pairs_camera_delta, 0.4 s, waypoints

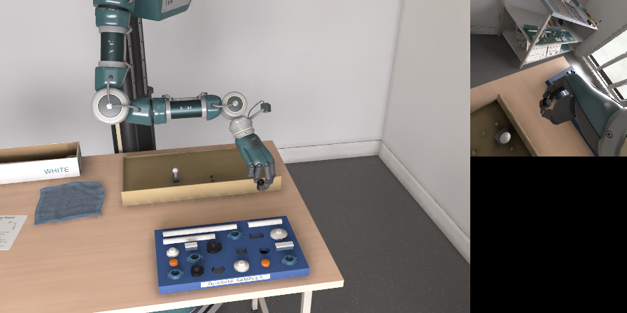R 71 69 1460, 1 87 50, 60 40 -69, 18, tips 15 30 124, 24 63 125, 6 62 125, -10 42 56, -22 42 51. Base. Camera 1600, 0 -87 -49

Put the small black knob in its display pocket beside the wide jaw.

position x=+0 y=+53 z=-96 rotation rx=-0.3 ry=-1.5 rz=-1.2 grip=-15 thumb thumb_x=+1 thumb_y=+11 thumb_z=-3 index index_x=-1 index_y=-5 index_z=-1 middle middle_x=+0 middle_y=-5 middle_z=-2 ring ring_x=+0 ring_y=+0 ring_z=+0 little little_x=+0 little_y=+0 little_z=+0 | base forward=+0 left=+0 turn_left=+0.0
